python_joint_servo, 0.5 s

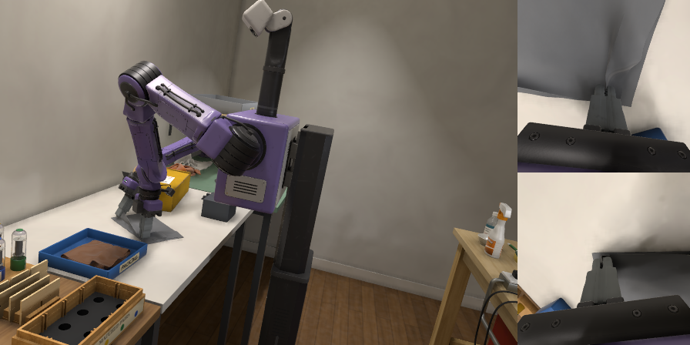R joints 77 43 77 103 -98 -51 -64, 516 -73 21, 27 38 -88, -51 -72 -47, 2. L joints 119 1 37 113 -63 -40 154, 370 36 18, 0 0 -100, -81 58 0, 2. Torso joints 764. Base. Camera -146 1205 554, 15 -96 -22, -97 -19 17
right.servo_j([1.342, 0.746, 1.343, 1.794, -1.709, -0.884, -1.119])
right.gripper.move(0.002)
left.servo_j([2.069, 0.012, 0.653, 1.971, -1.092, -0.696, 2.683])
left.gripper.move(0.002)
torso.move(0.764)
base.move(0.000, 0.000, 0.000)

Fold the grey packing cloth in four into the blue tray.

right.servo_j([1.342, 0.747, 1.343, 1.794, -1.710, -0.884, -1.120])
right.gripper.move(0.003)
left.servo_j([2.071, 0.009, 0.638, 1.990, -1.111, -0.672, 2.694])
left.gripper.move(0.022)
